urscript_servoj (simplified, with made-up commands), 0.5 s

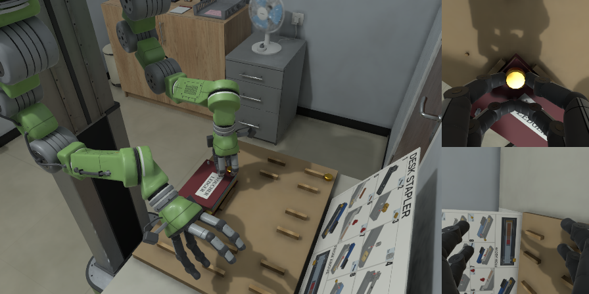R joints 2 -41 56 97 154 67 -20, 549 -241 1019, 81 -14 -57, -58 -10 -81, 114, tips 18 -65 147, 18 65 147, -18 65 147, -18 -65 146. L joints -22 -36 81 64 127 138 -78, 401 68 941, 0 0 -100, 68 -73 0, 18, tips 19 17 146, 18 -17 146, -18 -5 142, -18 5 142. Torso joints 777. Base. Camera 744 -540 1619, -39 66 -64, 87 49 -3
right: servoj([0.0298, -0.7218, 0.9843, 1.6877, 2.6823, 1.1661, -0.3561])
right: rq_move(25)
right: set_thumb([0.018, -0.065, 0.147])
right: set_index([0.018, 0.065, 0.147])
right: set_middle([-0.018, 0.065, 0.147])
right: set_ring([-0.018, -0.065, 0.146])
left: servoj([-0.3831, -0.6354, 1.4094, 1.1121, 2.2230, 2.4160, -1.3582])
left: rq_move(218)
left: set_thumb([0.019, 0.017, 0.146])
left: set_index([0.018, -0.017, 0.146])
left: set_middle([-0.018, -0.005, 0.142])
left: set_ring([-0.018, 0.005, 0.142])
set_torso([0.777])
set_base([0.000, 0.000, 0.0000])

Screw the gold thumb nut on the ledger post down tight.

right: servoj([0.0301, -0.7228, 0.9841, 1.6887, 2.6829, 1.1654, -0.3560])
right: set_thumb([0.018, -0.066, 0.147])
right: set_index([0.018, 0.064, 0.147])
right: set_ring([-0.018, -0.066, 0.146])
left: servoj([-0.3780, -0.6871, 1.4687, 1.0863, 2.2420, 2.3842, -1.6340])
left: rq_move(248)
left: set_thumb([0.018, -0.009, 0.133])
left: set_index([0.019, 0.019, 0.126])
left: set_middle([-0.018, 0.016, 0.128])
left: set_ring([-0.018, -0.017, 0.128])
